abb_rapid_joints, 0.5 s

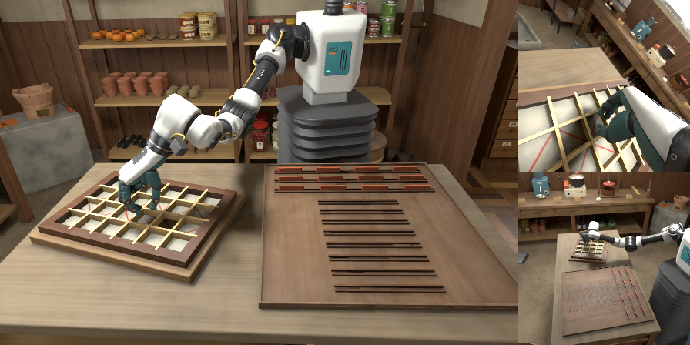R joints 53 33 60 -9 -92 55, 543 -609 72, 0 0 -100, 20 -98 0, 16, tips 15 32 125, 21 63 125, 4 62 125, -9 38 59, -21 38 55. Torso joints 305. Base. Camera 1237 -453 531, -86 13 -50, 16 99 -3
MoveAbsJ [52.8,33.0,59.7,-9.3,-91.7,54.5], vmax, fine, tool0;
g_MoveTo 15.9;
Set_thumb [15.2,31.5,124.6];
Set_index [21.2,62.6,125.1];
Set_middle [4.2,62.2,125.0];
Set_ring [-9.4,38.0,58.6];
Set_little [-20.9,37.8,54.5];
Set_torso [304.5];
Set_base [0.0,0.0,0.0];

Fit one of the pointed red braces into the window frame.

MoveAbsJ [52.7,33.1,59.8,-9.2,-91.8,54.5], vmax, fine, tool0;
g_MoveTo 16.1;
Set_thumb [15.7,31.1,124.4];
Set_index [21.3,62.9,125.2];
Set_middle [4.1,62.5,124.9];
Set_ring [-9.5,38.0,58.7];
Set_little [-20.3,38.1,54.7];
Set_base [-41.6,-6.0,8.3];
